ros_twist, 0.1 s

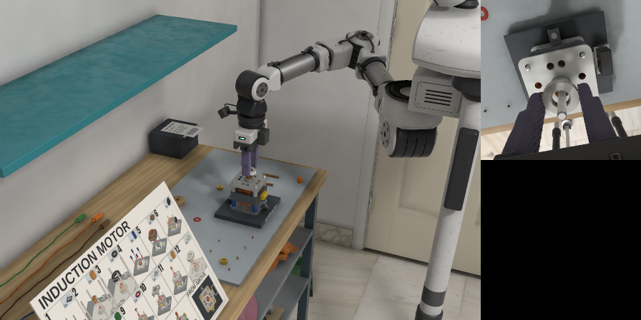R 620 11 959, 0 1 -100, -1 -100 -1, 35. Base. Camera 102 1380 1733, 33 -83 -46, -93 -38 2

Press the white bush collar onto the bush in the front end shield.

twist: {linear: {x: 0.005, y: 0.002, z: -0.032}, angular: {x: 0.00, y: 0.00, z: 0.00}}
gripper: {position: 0.024}
cmd_vel: {linear: {x: 0.000, y: 0.000}, angular: {z: 0.00}}
